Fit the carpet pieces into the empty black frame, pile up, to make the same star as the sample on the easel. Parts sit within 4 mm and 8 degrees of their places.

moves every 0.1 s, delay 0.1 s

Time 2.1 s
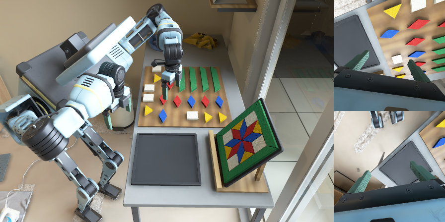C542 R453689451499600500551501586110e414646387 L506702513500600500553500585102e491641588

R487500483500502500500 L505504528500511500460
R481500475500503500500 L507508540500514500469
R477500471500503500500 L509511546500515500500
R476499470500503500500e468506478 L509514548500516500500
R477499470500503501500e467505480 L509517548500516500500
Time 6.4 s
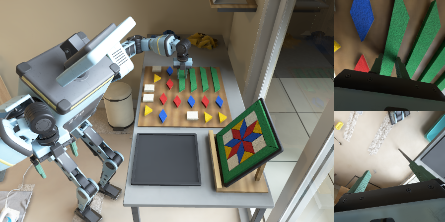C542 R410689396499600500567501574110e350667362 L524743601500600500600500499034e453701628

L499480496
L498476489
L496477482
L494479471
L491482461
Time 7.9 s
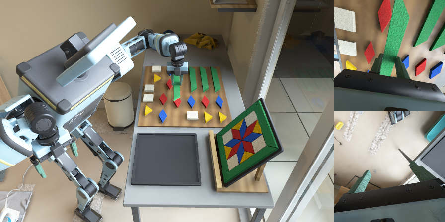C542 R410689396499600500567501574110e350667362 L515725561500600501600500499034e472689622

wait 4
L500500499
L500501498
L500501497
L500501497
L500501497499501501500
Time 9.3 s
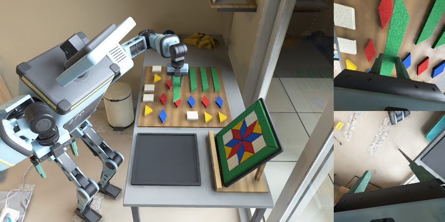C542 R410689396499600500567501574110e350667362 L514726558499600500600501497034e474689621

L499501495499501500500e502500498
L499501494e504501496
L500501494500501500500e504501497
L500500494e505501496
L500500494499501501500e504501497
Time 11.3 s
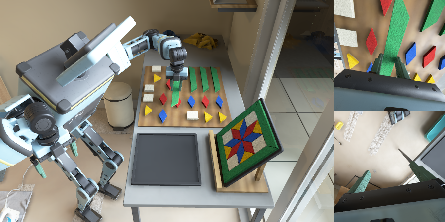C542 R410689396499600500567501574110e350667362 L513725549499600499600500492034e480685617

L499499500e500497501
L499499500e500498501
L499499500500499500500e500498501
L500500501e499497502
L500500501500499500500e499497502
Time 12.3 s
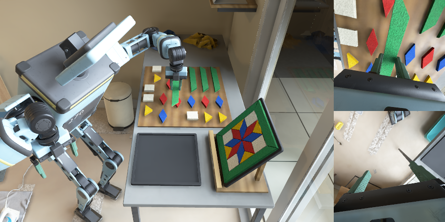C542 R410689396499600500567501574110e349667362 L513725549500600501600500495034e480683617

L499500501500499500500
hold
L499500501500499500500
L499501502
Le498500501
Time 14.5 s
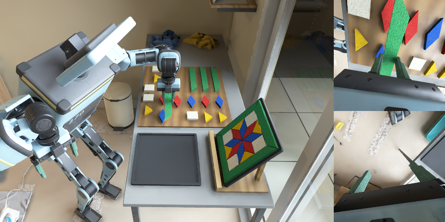C542 R410689396499600500567501574110e350667362 L502727523500600500600500499034e498699595

L481506452500499501500e523489454
L481506452e520485454
L481507452e516484451
L482506452e512491450
L482507452e507500446
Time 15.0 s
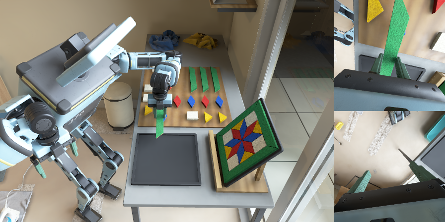C542 R410689396499600500567501574110e350667362 L491730497499600501600501500034e510693569

L481508452e504497447
L482508452500500499500e501492447
L482508452e497495447
L482508452e493501449
L482508453e490503452
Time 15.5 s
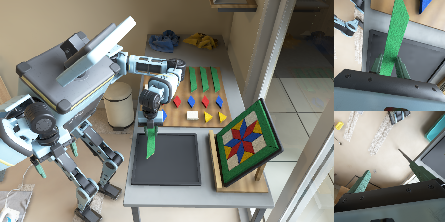C542 R410689396499600500567501574110e350667362 L481734471500600501600500500034e512691540

L483508457
L488508468
L493508480
L497505491
hold
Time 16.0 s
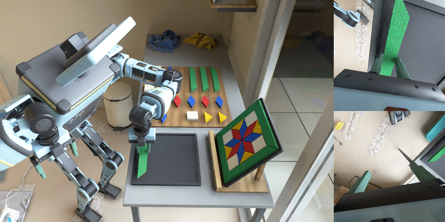C542 R410689396499600500567501574110e350667362 L474738451499600501600501500034e507693520

L500500500
hold
L500501500
L500503502
L500506503
L501508502
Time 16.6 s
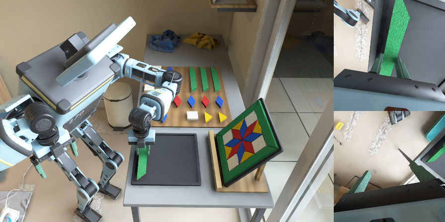C542 R410689396499600500567501574110e350667362 L473740451499600500600501500034e507693520

L500508501
L500508501
L500508500
L499507500
L498505500
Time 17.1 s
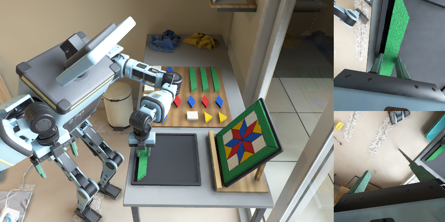C542 R410689396499600500567501574110e350667362 L473744451499600500600501500034e507696521

L497505500501500500500
hold
hold
L498499500
L498493500
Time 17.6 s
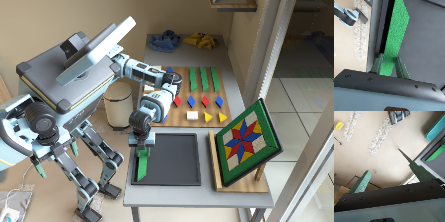C542 R410689396499600500567501574110e350667362 L473744451500600500600500500034e506696521

L499487500
L499486500
L500491500
L500497500
hold
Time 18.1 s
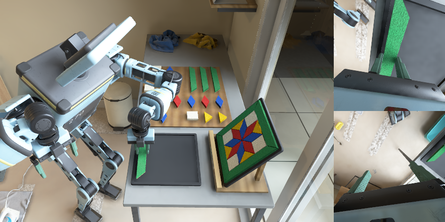C542 R410689396499600500567501574110e350667362 L473739451500600501600500500034e506694520

hold
L501504505
L502507509
L502508507
L501508502
L500509500e500501500
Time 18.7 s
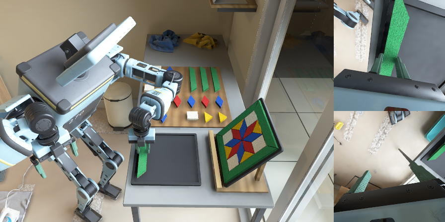C542 R410689396499600500567501574110e350667362 L473741454500600501600500500034e507695522

L500509500
L499508500
L498509500
L497509500
hold
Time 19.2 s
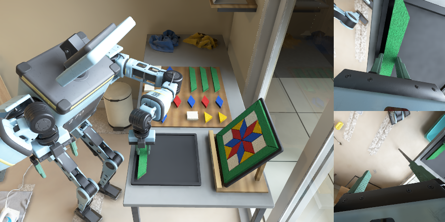C542 R410689396499600500567501574110e350667362 L473743454500600501600500500034e507695522

hold
L498503500
L497497500
L498491500
L500486500
L500490500
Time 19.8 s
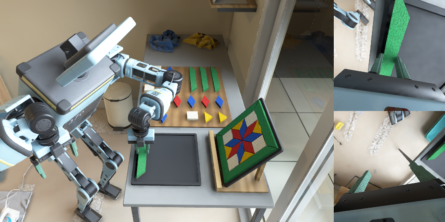C542 R410689396499600500567501574110e350667362 L473740454500600501600500500034e507694522

hold
hold
hold
L502504500499501500500
L503507500498501500500
L503509501
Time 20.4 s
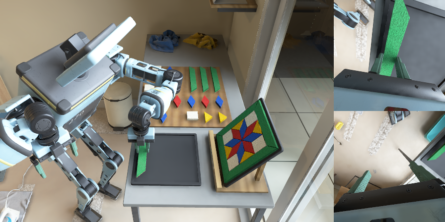C542 R410689396499600500567501574110e350667362 L473740453500600500600500499034e507694522

L501509500
L500509500
L499508500
L498508500
L497509500
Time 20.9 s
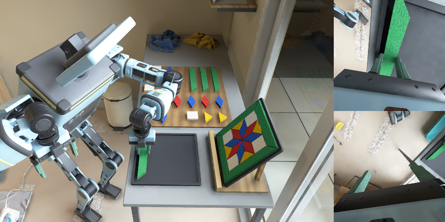C542 R410689396499600500567501574110e350667362 L474743454500600500600500499034e507696523

L497510500
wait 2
L497504500
L497498500
L498491500
L499486500
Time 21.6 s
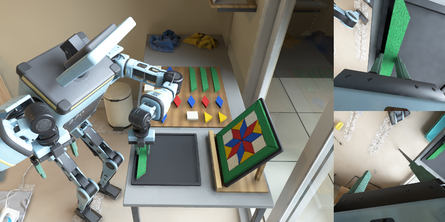C542 R410689396499600500567501574110e350667362 L473742454500600499600500499034e507696523

L500491500
L500497500
hold
hold
L501503500499500500500
L502507500498500501500
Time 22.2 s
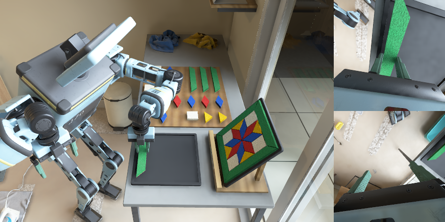C542 R410689396499600500567501574110e350667362 L473739454500600499600500499034e508694523

L502509500498500501500
L501508500
L500508500
L500508500
L499508500e500501501
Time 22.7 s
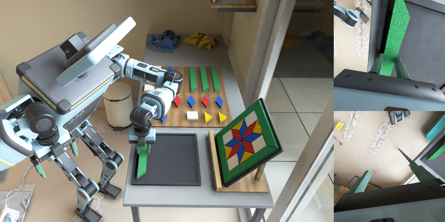C542 R410689396499600500567501574110e350667362 L473742453499600497600501499034e508696524

L498508500
hold
L498509500
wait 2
L498503500
L498496500
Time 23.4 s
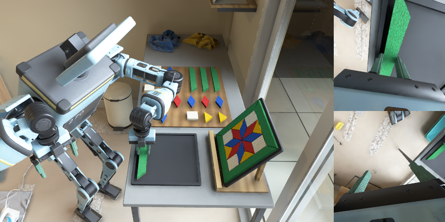C542 R410689396499600500567501574110e350667362 L473743453499600497600501499034e508696524

L498490500
L500486500
L500491500
L500497500
hold
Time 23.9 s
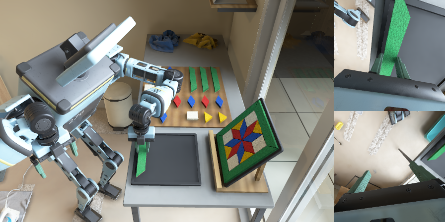C542 R410689396499600500567501574110e350667362 L473739453499600497600501499034e508694524

hold
L496502495499500499500
L493504490498500499500
L494506492498501499500
L498506498
L500507501
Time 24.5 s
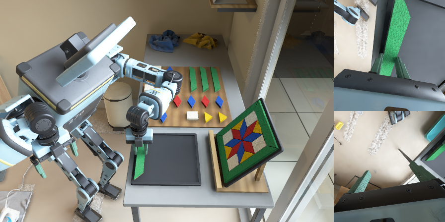C542 R410689396499600500567501574110e350667362 L471740451500600495600500499034e507695521

L500508501
L499507500
L498505500
hold
hold
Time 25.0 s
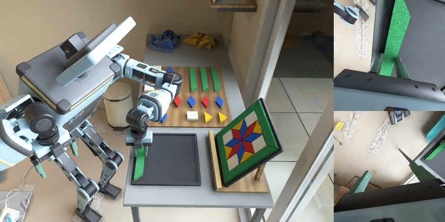C542 R410689396499600500567501574110e350667362 L470744451500600495600500498034e507697522

hold
L500500499500500500510
L500500500500500500508
L500500500
hold
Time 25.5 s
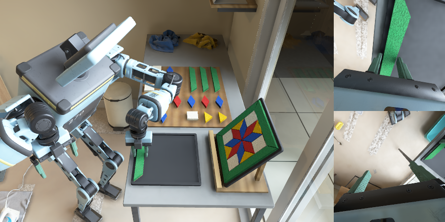C542 R410689396499600500567501574110e350667362 L470744451500600494600500498042e507697522

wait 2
L500489501500500500507
L501478502
L503476506
L506483513
L512491526e509493527
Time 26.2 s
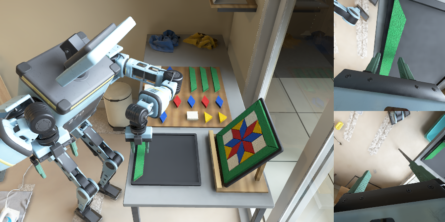C542 R410689396499600500567501574110e350667362 L471737452500600494600500498049e508693522

L518497539e511496541
L521500547501500501500e510498549
L522501548
L522500548
L522499548501500500500
